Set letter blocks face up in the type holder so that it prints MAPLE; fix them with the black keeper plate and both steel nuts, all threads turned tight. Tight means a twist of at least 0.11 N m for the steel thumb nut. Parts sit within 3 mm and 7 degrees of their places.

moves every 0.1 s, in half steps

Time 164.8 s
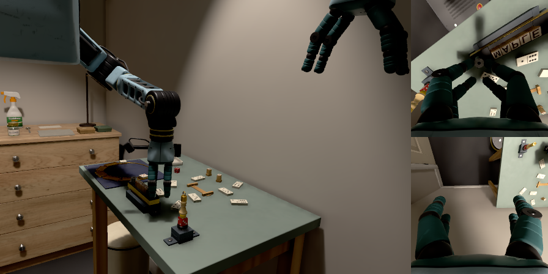C511 R557491364500600500441500581112t519434631i519566631m481566631r481434631e520452299 L475572420500600500490500599015t518515630i519484631m481486630r481514630e422499473

L498500500500508500500t500486494i500522490m500520491r500480491
L496498492500550500500t500486494i500523490m500515493
L494498484500598500500i500522490m500512494
L490498478500638500500t500492497i500515494m500505498r500495498
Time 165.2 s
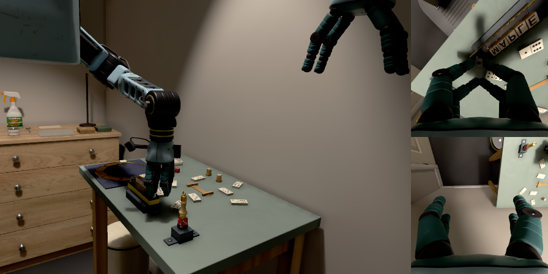C511 R557491364500600500441500581112t519434631i519566631m481566631r481434631e520452299 L475572418500600500518500598012t518513630i519485630m481495627r481506627e423498473

L486500476502656500500t500494499i500512496m500502500r500498500
L482500478502664500500t500493498i500513495m500503499r500496499
L478500482502666500500t500491497i500514495m500505498r500495498e534458504
L474500488500668502500e530454506
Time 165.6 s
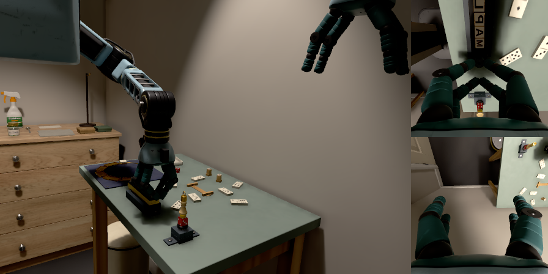C511 R557491364500600500441500581112t519434631i519566631m481566631r481434631e520452299 L473572415501600501581499559012t518514631i519485630m481494628r481506628e428493473

L472500494500668502500t500491497i500513495m500505498e528452508
L470500500500668502500t500493498i500511496m500503499r500497499e524452508
L470500506500666502500t500494498i500510496m500501499r500499499
L472500512500666500500t500495498i500508497m500499500r500501500
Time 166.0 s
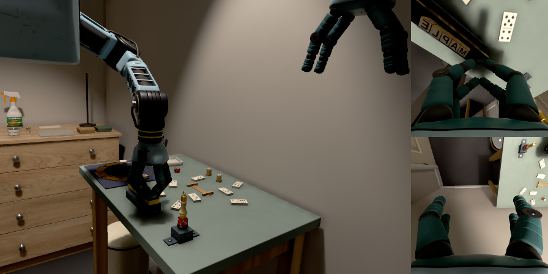C511 R557491364500600500441500581112t519434631i519566631m481566631r481434631e520452299 L468572414500600500593500463013t518514631i519485630m481493628r481507628e432485474

L476500516500666500500i500506498r500502501
L480500520500668500500t500495498m500499500
L484498522500660502500t500493498i500508497m500502499r500498499
L488498518500618502500t500492497i500511496m500503498r500496498
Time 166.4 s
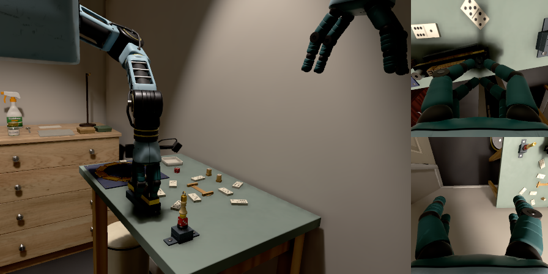C511 R557491364500600500441500581112t519434631i519566631m481566631r481434631e520452299 L466572417501600500540500409013t518514631i519485630m481492628r481508629e435478475

Lm500504499
L496500506500530500500m500503499
hold
hold
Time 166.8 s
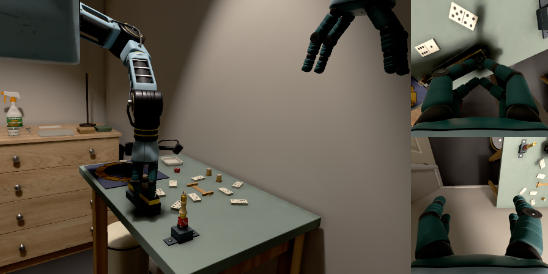C511 R557491364500600500441500581112t519434631i519566631m481566631r481434631e520452299 L465572418500600500511500401012t518514630i519485630m481494628r481507628e435476476

hold
L496492500t500495498i500508497m500502499r500498499
L496486500500490500500t500498500i500503499m500501500r500499500e504488500
L500480494500450500500t500501500i500499500m500499500r500501500
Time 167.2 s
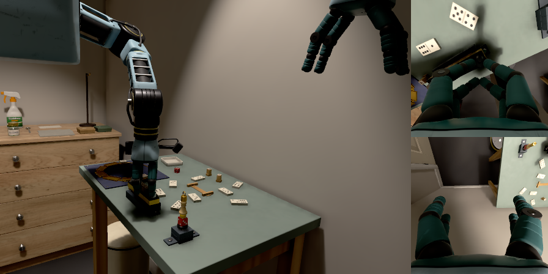C511 R557491364500600500441500581112t519434631i519566631m481566631r481434631e520452299 L465571418500600500513500401011t519514631i519486630m481493628r481507628e435475476

L504480486500402500500t500503500i500496500m500497500r500503500
L508486480500362500500t500505500m500494500r500505500
L512492480500342500500m500492502r500508502
L518496484500336500500m500492502r500508502
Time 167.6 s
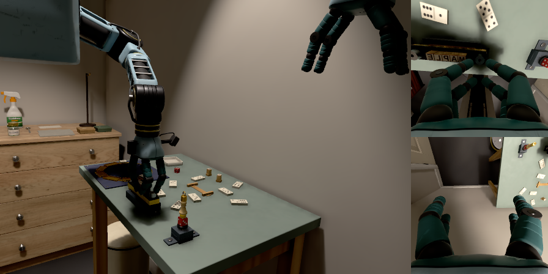C511 R557491364500600500441500581112t519434631i519566631m481566631r481434631e520452299 L466568416500600500565500424019t519518631i519482630m481488628r481512628e434479476

L520498488500334498500t500501500i500498500m500493502r500507502
L522498492500334498500i500499501m500495502e486544490
L522500498500332498500r500503501e484542490
L522500504500332500500m500498501e482540492
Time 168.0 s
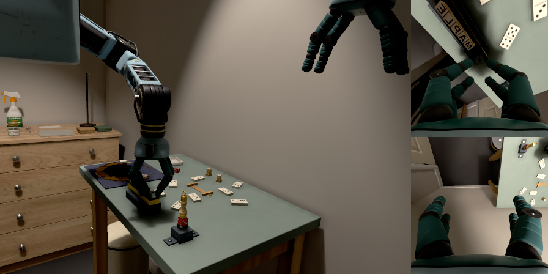C511 R557491364500600500441500581112t519434631i519566631m481566631r481434631e520452299 L470568414500600500600500503022t519519631i519481631m481482631r481518630e432486475

L522500512500332500500e478542492
L518504516500332500500e474542494
L514508520500332498500e470542494
L510516524500334498500e466544494
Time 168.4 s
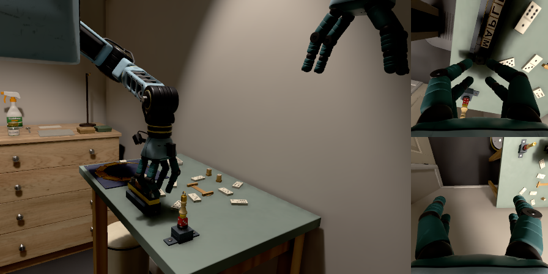C511 R557491364500600500441500581112t519434631i519566631m481566631r481434631e520452299 L474569416500600500560500580022t519519631i519481631m481481631r481519631e428492474

L504520524500342498500e466542494
L500518520500382500500
hold
L498504506500470500500
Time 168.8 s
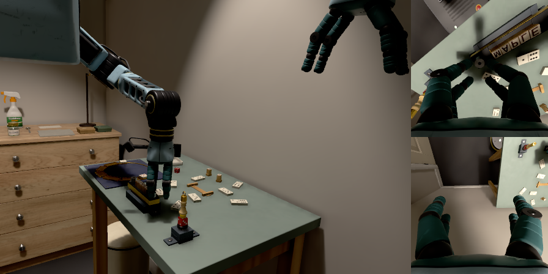C511 R557491364500600500441500581112t519434631i519566631m481566631r481434631e520452299 L474571419500600500492500600022t519519631i519481631m481481631r481519631e423498473

hold
hold
L498500500
Lt500496500i500505500m500505500r500496500
hold
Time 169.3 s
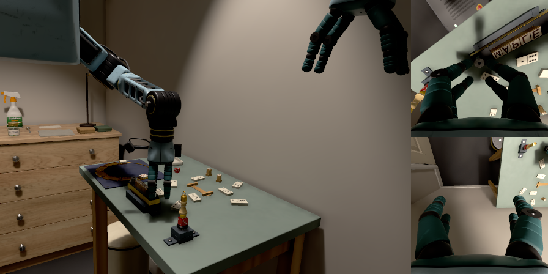C511 R557491364500600500441500581112t519434631i519566631m481566631r481434631e520452299 L475572419500600500490500599020t519518631i519482631m481482631r481518631e423498473

Lr500496500
Li500505498m500504499r500497499
Lt500493497i500513494m500511495r500489495
Lt500487494i500521490m500519491r500481491
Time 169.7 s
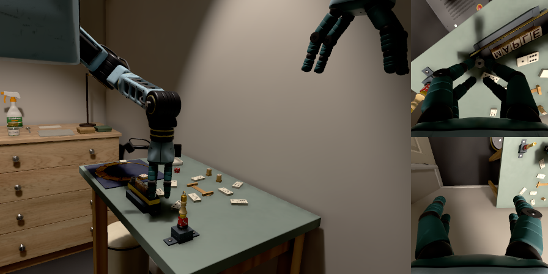C511 R557491364500600500441500581112t519434631i519566631m481566631r481434631e520452299 L475572419500600500490500599014t519515631i519485631m481488630r481513630e423498473

L496500500500508500500t500486494i500522490m500518491r500481491
L496498492500550500500t500486494i500523489m500514493
L496498484500598500500
L492498480500638500500t500487495m500512494
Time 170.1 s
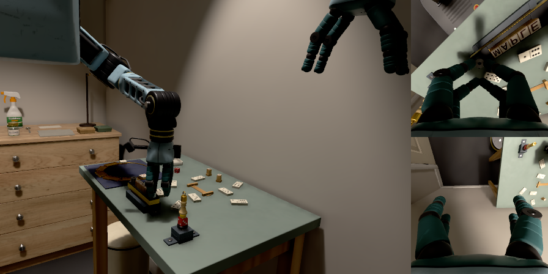C511 R557491364500600500441500581112t519434631i519566631m481566631r481434631e520452299 L474572418500600500509500600011t519514630i519486630m481495627r481506627e424497473

L488498478500656500500i500522490r500488495
L482498480500664500500e534460502
L478498484500666500500t500488495i500521490m500511494r500489495e532456504
L474500488500668500500t500489496i500520491m500510495r500490495e530454506
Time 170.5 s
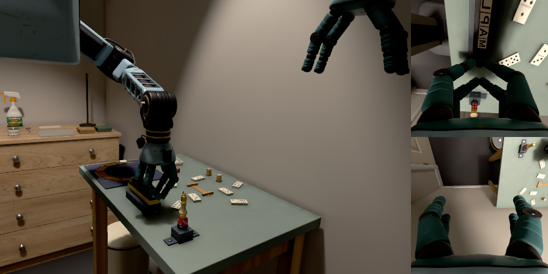C511 R557491364500600500441500581112t519434631i519566631m481566631r481434631e520452299 L473572415500600500581500559011t519514630i519486631m481495627r481506627e429492473

L472500494500668500500t500490496i500519492m500509496r500492496
L472500500500666500500i500518492m500508496r500493496
L472498504500666502500t500491497i500517493m500507497r500493497
L472498510500666502500i500516493r500494497
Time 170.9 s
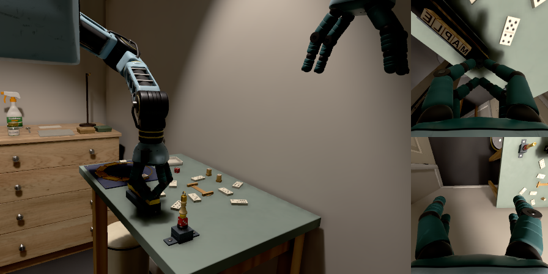C511 R557491364500600500441500581112t519434631i519566631m481566631r481434631e520452299 L469572414501600500597499474012t519514630i519486631m481494628r481506628e433485474

L474498516500668502500m500506497e520448506
L480500520500668500500t500492497i500515494r500495498e520444504
L484500522500660500500i500514494m500505497
L490500518500618500500i500514495m500505498r500496498
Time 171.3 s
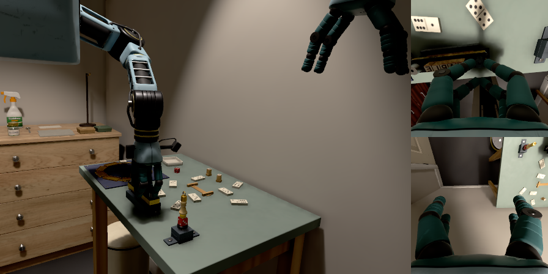C511 R557491364500600500441500581112t519434631i519566631m481566631r481434631e520452299 L466572417500600500541500409012t519514630i519486631m481494628r481506628e436477475

Lt500493497i500513495m500504498
hold
L496498502500510500500
Lt500492497i500515494m500506497r500495498
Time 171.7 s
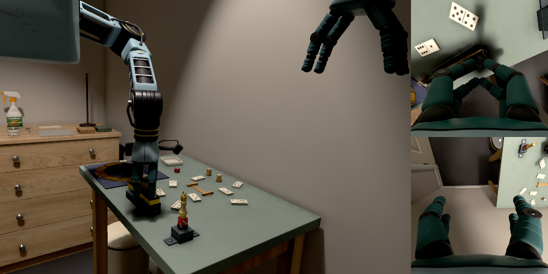C511 R557491364500600500441500581112t519434631i519566631m481566631r481434631e520452299 L465572418500600500512500401012t519514630i519486631m481494628r481506628e436474475

Lt500490497i500516493m500507497r500493497
Lt500493497i500513495m500506497r500495497
L498492500t500498499i500504498m500502499r500498499
L498486500500492500500t500501500i500499500m500499500r500501500
L500480492500450500500t500503500i500496500m500496500r500503500
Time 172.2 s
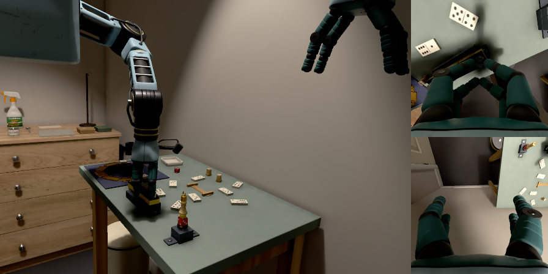C511 R557491364500600500441500581112t519434631i519566631m481566631r481434631e520452299 L465571418500600500511500401013t519515630i519486631m481494628r481507628e436474475

L504480486500402500500t500503500r500503500
L508486480500362500500t500502500i500496500m500493501r500507501
L512492480500344500500t500501500m500492502r500508502
L516496484500336500500t500501501i500498500m500492503r500508503e488544494
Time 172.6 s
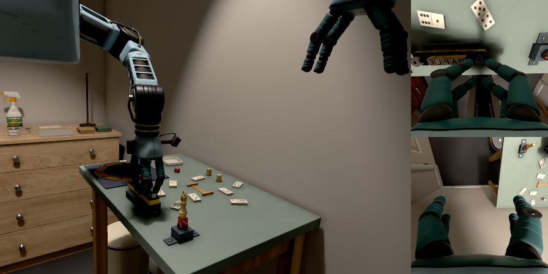C511 R557491364500600500441500581112t519434631i519566631m481566631r481434631e520452299 L466569416500600500566500424020t519518630i519482631m481487629r481513629e434478476

L520498488500334500500t500502501m500494502r500506502
L522498494500332500500
L524500498500332498500
L522500504500332498500
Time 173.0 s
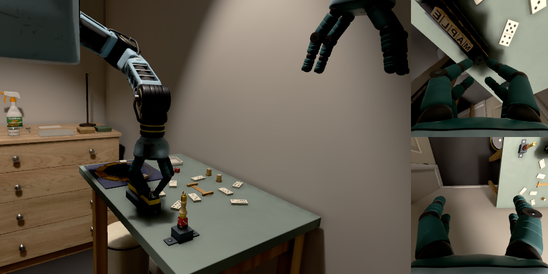C511 R557491364500600500441500581112t519434631i519566631m481566631r481434631e520452299 L470568414500600500600500503022t519519631i519481631m481482631r481518630e432485475

L522500510500332498500
L518504516500334500500r500501500e476538496
L514508522500334500500
L510516524500334500500
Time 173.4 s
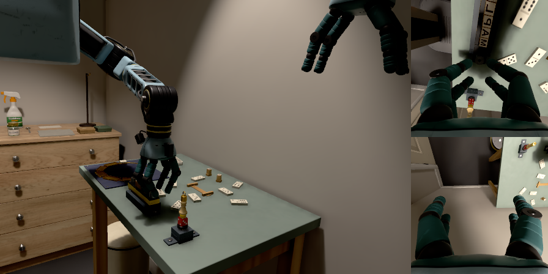C511 R557491364500600500441500581112t519434631i519566631m481566631r481434631e520452299 L474569416500600500560500580023t519519631i519481631m481481631r481519630e428491474

L504522524500340500500m500499500
L500518520500382500500
L498512512500430500500
hold
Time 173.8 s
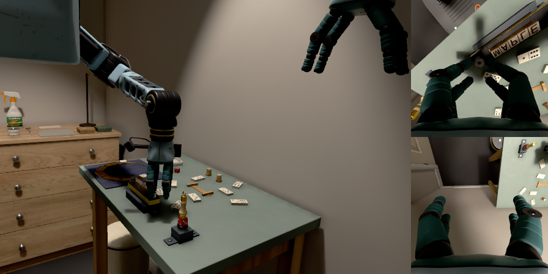C511 R557491364500600500441500581112t519434631i519566631m481566631r481434631e520452299 L475571419500600500498500600023t519519631i519481631m481481631r481519631e424497473

hold
hold
hold
Lt500495500i500504500m500504500r500496500
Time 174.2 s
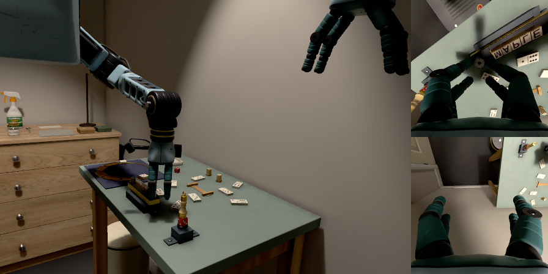C511 R557491364500600500441500581112t519434631i519566631m481566631r481434631e520452299 L475572419500600500490500599022t519519631i519481631m481481631r481519631e423498473

hold
Li500504500
Lr500499500
Lt500494498i500510497m500509497r500491497
Lt500488495i500519492m500518493r500483493
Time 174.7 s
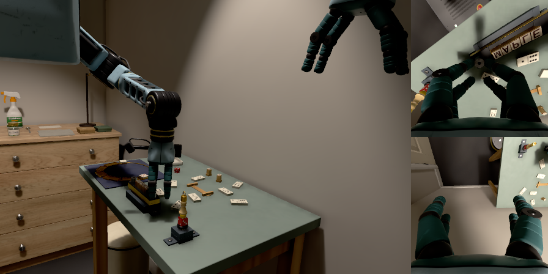C511 R557491364500600500441500581112t519434631i519566631m481566631r481434631e520452299 L475572419500600500490500599014t519515631i519484631m481486630r481514630e423498473

L496498498500508498500t500485493i500523489m500521490r500479490
L496498492500550498500t500487494i500520490m500513493r500487493
L496498484500598500500t500488495i500518492m500508496r500492496e528474500
L492498478502638500500t499490496i500517493m500506497r500494497e536464500
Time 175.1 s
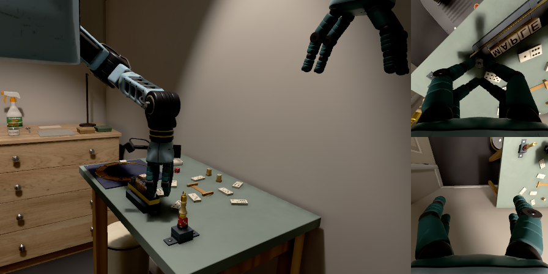C511 R557491364500600500441500581112t519434631i519566631m481566631r481434631e520452299 L475572418500600500509500600011t519513630i519486631m481494627r481506627e425496473

L488498476502656500500t499490497i500516494m500506498r500494498e538462498
L482498480500664500500i500515494m500505498r500495498e534460500
L478498484500666500500t500491497e530460502
L474500488500666502500t500492497i500513495m500503499r500497499e528458504
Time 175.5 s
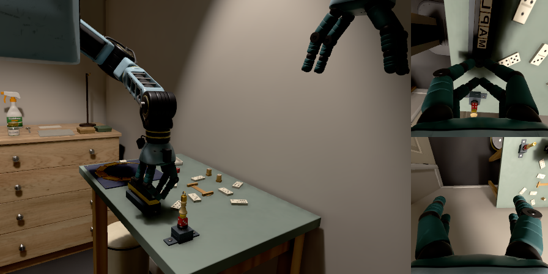C511 R557491364500600500441500581112t519434631i519566631m481566631r481434631e520452299 L473572415501600500581499559012t518514631i519485631m481494628r481506627e430490473

L472500494500666502500t500494498i500510496m500501500r500499500e526456504
L470500500500668500500t500495498i500508497m500499501r500501501
L470498504500668500500i500507498m500498501r500502501
L472498512500668500500t500496499i500506498m500497501r500503501
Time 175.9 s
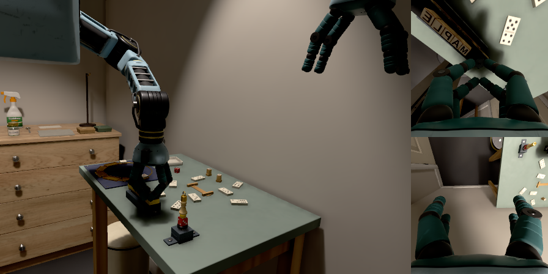C511 R557491364500600500441500581112t519434631i519566631m481566631r481434631e520452299 L469572414500600500596500474013t518514631i519485631m481492629r481508628e434484474

L476498516502666500500t500497499i500505498m500497501r500503501
L480500520502666500500e520448502
L484500522500658500500e520448500
L488500518500618502500t500495499i499506498
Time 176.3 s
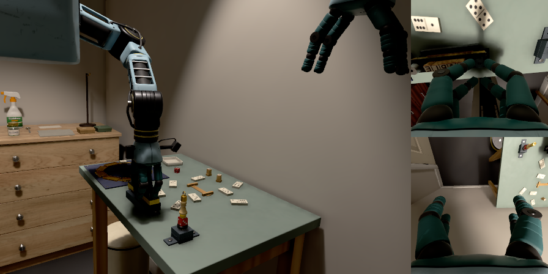C511 R557491364500600500441500581112t519434631i519566631m481566631r481434631e520452299 L466572417501600500541500409013t518515631i519485631m481490629r481510629e436476475

L494498512500570502500t500494498i499508497m500502499r500498499
L496498506m500503499r500497499
Lm500502499r500498499
Lt500495498i499507498
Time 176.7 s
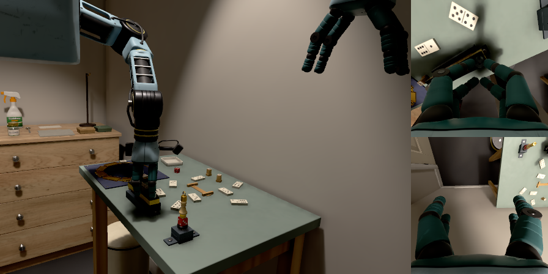C511 R557491364500600500441500581112t519434631i519566631m481566631r481434631e520452299 L465572418500600500511500401013t519514631i519485631m481492629r481508628e437473475

Li499506498m500499500r500501500
Lt500497499i499505499
L496492500t500499499i500502499
L498486500500492500500t500501500i500499500
L500480492500450500500t500503500i500497500m500497500r500503500
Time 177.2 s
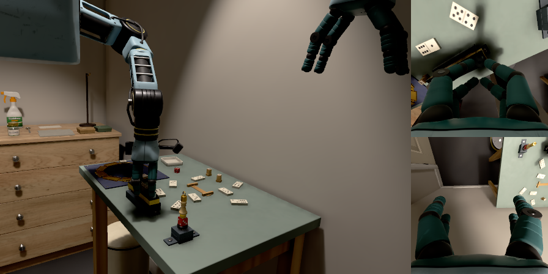C511 R557491364500600500441500581112t519434631i519566631m481566631r481434631e520452299 L465571418500600500513500401015t519516631i519485631m481491629r481509629e437473475

L504478486500402498500t500504500i500495500m500496500r500504500
L508484480500362498500i500497500m500494501r500506501
L512490480500344498500m500494502r500506502
L518496484500336500500m500494502r500506502e488546494
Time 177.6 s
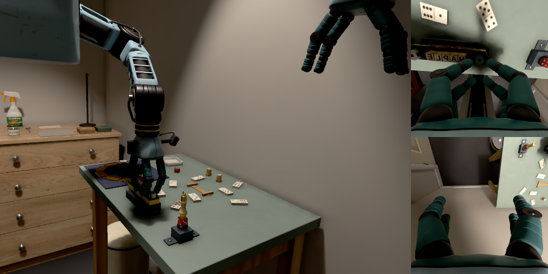C511 R557491364500600500441500581112t519434631i519566631m481566631r481434631e520452299 L466568416500600500566500424022t519519631i519481631m481486630r481514629e435477475

L520498488500334500500e488544492
L522500494500332500500m500497501r500503501
L524500498500332498500i500499500
L522500504500332498500m500498500
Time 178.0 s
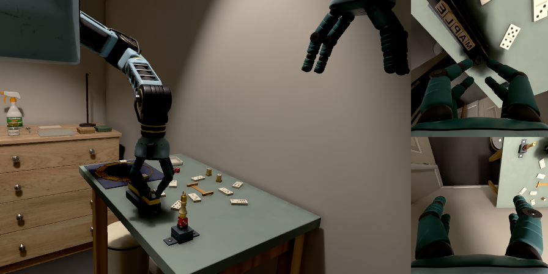C511 R557491364500600500441500581112t519434631i519566631m481566631r481434631e520452299 L471568414500600500599500515022t519519631i519481631m481482631r481519631e433484474

L522500510500332498500r500501500
L518504516500334500500m500499500e474540498
L514508522500334500500e474538498
L508516524500334500500e470540498
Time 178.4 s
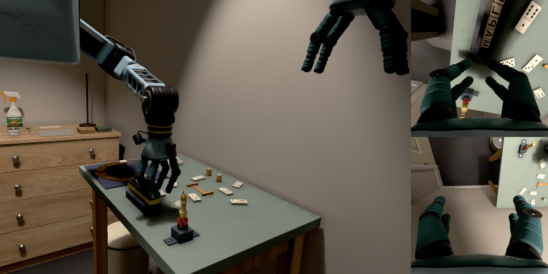C511 R557491364500600500441500581112t519434631i519566631m481566631r481434631e520452299 L474569417500600500551500586023t519519631i519480631m481480631r481519631e429490474

L504522524500340498500e466542496
L502520518500382498500
L498512512500430498500
hold
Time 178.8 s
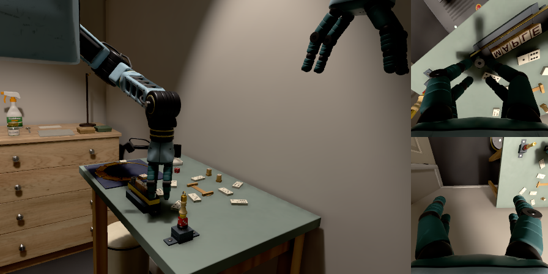C511 R557491364500600500441500581112t519434631i519566631m481566631r481434631e520452299 L474572419500600500492500600023t519519631i519480631m481480631r481519631e425496473

hold
hold
hold
Lt500495500i500505500m500505500r500496500
hold
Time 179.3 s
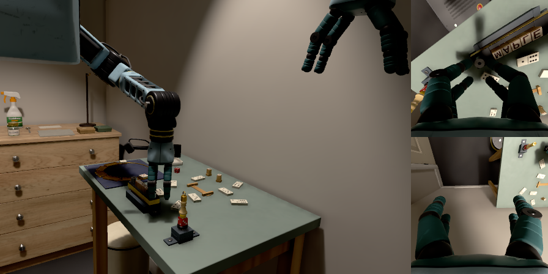C511 R557491364500600500441500581112t519434631i519566631m481566631r481434631e520452299 L474572419500600500490500599021t519518631i519481631m481481631r481519631e424496474

Lm500505500r500496500
Lt500498499i500504499m500504499r500496499
Lt500493497i500512495m500511495r500489496
Lt500487494i500520491m500519491r500481491
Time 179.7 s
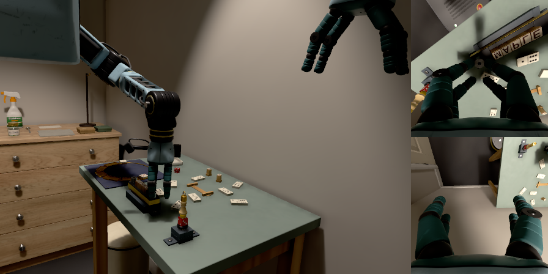C511 R557491364500600500441500581112t519434631i519566631m481566631r481434631e520452299 L474572419500600500490500599014t519515630i519485631m481488630r481513630e424496474

L498500498500508500500t500487494i500521490m500518491r500482491
L498498492500550500500t500487495m500512494r500488494
L496498484500598500500i500520491m500510495
L492498478500638500500
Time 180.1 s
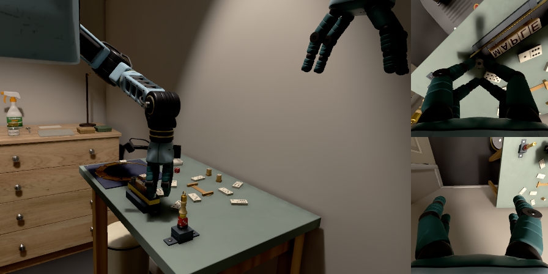C511 R557491364500600500441500581112t519434631i519566631m481566631r481434631e520452299 L474572418500600500509500600012t519514630i519486630m481495627r481506627e426495473

L488498478500656500500r500490495
L482500480500664500500t500489496i500519492m500509496r500491496e534460500
L478500484500666500500i500518492m500508496e534456500
L474498488500668500500i500517493m500508497r500492497
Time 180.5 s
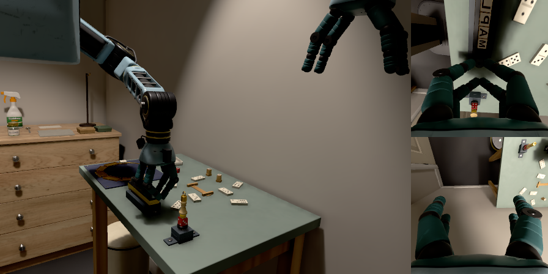C511 R557491364500600500441500581112t519434631i519566631m481566631r481434631e520452299 L473572415500600500581500559012t519514630i519486630m481495627r481506627e431490473

L472498494502668500500t500490496m500507497r500493497
L470498500502666500500i500516493m500506497
L472500504500666500500t500491497i500515494m500506497r500494497
L474500510500666502500t500492497i500514494m500505498r500495498e522450504
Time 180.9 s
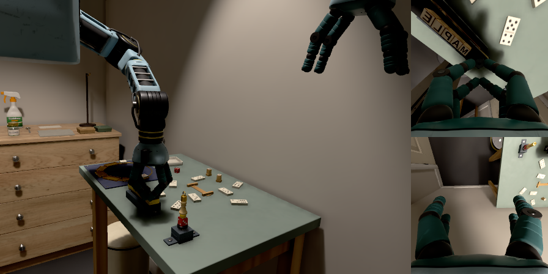C511 R557491364500600500441500581112t519434631i519566631m481566631r481434631e520452299 L469572414501600500597499474012t519514630i519486631m481494628r481506628e434483474

L476498516500668502500m500504498r500496498e522444504
L480498522502668500500i500513495
L484498522500660500500t500493497
L488500518500618500500t500493498m500503499r500496499
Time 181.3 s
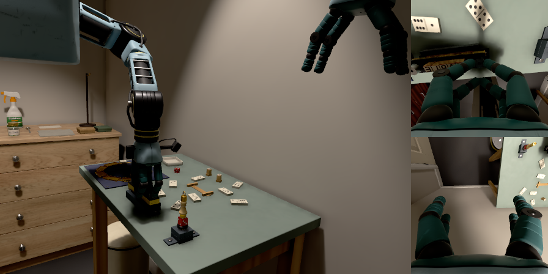C511 R557491364500600500441500581112t519434631i519566631m481566631r481434631e520452299 L466572417501600500540500409012t519514630i519485631m481494628r481507628e437475474

hold
hold
Li500511495r500497498
Lt499493498i500510496m500502499r500498499
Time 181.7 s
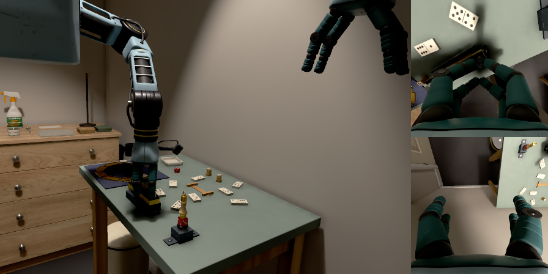C511 R557491364500600500441500581112t519434631i519566631m481566631r481434631e520452299 L465572418500600500512500401012t519515631i519486630m481494628r481507628e438472474

Lt499494498i500508497m500501499r500500499
L498498500t500496499i500506498m500501500
L498492500t500499499i500502499m500501500r500499500
L498486500500492500500t501501500i500499500m500499500r500501500
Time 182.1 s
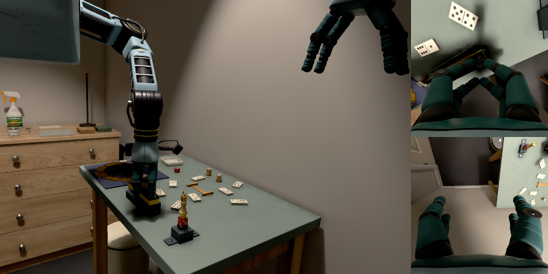C511 R557491364500600500441500581112t519434631i519566631m481566631r481434631e520452299 L465572418500600500512500401014t519515631i519485631m481493628r481508628e438472474

L500480494500452500500t500503500i500497500m500497500r500503500
L502478486500404500500t500504500i500496500m500496500r500504500
L508482480500364500500t500503500i500497500m500493501r500506501e490530500
L512490480500344500500m500492502r500507502e490538496
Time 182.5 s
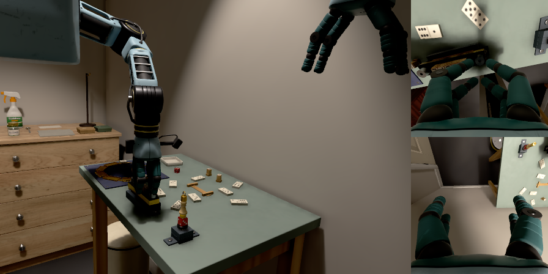C511 R557491364500600500441500581112t519434631i519566631m481566631r481434631e520452299 L466569417500600500539500408020t519518631i519482631m481490628r481510628e436474475

L518496484500336500500i500499500m500492502r500507502
L520498488500332500500
L522500494500332500500m500496501r500504501
L522500500500332498500
